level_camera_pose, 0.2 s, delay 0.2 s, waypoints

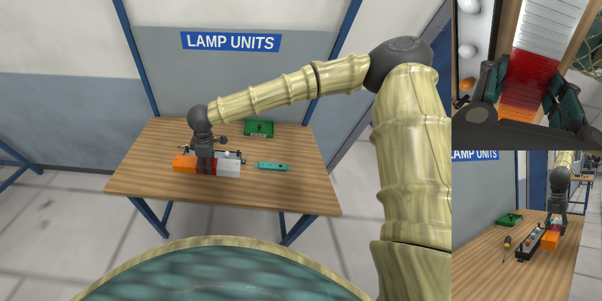R -77 551 435, 0 100 1, -10 1 -99, 58. Camera 655, 0 73 68, 100 0 0
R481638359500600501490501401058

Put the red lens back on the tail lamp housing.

R483633381499600500490500401055
